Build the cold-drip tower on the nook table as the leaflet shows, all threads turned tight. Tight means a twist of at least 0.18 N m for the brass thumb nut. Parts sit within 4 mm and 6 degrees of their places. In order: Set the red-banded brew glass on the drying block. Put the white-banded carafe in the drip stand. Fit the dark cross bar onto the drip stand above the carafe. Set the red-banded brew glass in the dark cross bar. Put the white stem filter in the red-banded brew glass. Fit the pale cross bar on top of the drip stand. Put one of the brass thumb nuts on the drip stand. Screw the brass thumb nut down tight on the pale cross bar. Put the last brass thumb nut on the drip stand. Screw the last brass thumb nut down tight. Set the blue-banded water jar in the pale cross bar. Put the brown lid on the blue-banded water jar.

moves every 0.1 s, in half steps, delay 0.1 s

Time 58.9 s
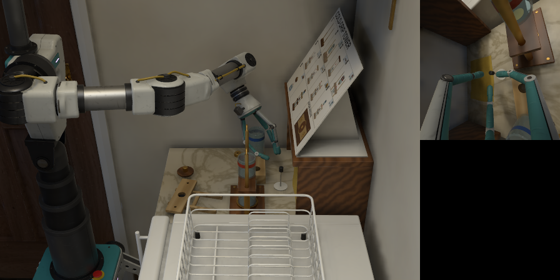C533 R544748617546574450450567554035t500476700i521512699m479512699e466670579

R515526483498500500500
R523540473
R527544471
R525540473
R521534477
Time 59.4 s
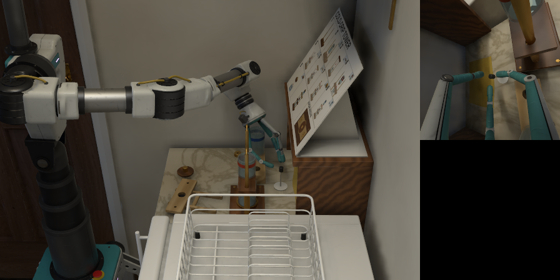C533 R548754613546573450450568554035t500476700i521512699m479512699e466673579

R513520485
hold
hold
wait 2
Ri493496501m506496501
hold
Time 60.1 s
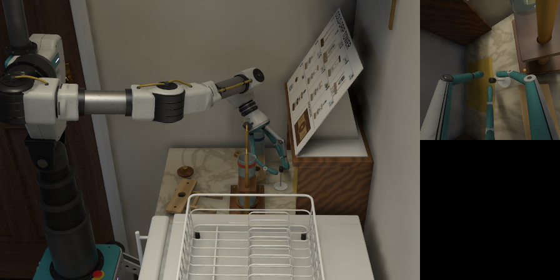C533 R551758610546573450450568554035t500476700i521512699m479512699e465676579

Ri493496500m507496500
Ri496498499m505498499
hold
Rm502499500
Ri498499500m502499500
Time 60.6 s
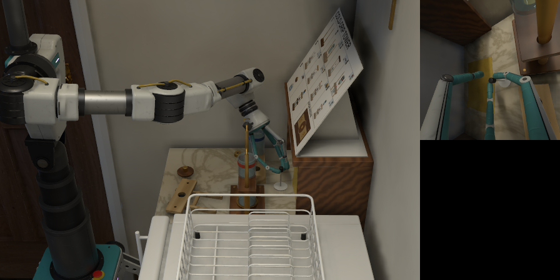C533 R551758610546573450450568554023t500476700i513507700m487507700e465676579

Ri497498500m503498500
Ri496498499m504498499
Ri495498499m505498499
Ri495498498m505499498
hold
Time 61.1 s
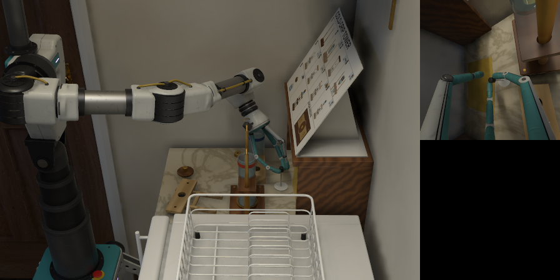C533 R551758610546573450450568554021t500476700i512506700m488506700e465676579

Ri495500497m505500497
Ri495501498m505501498
R498486502
R498466502
R492440504500498500500
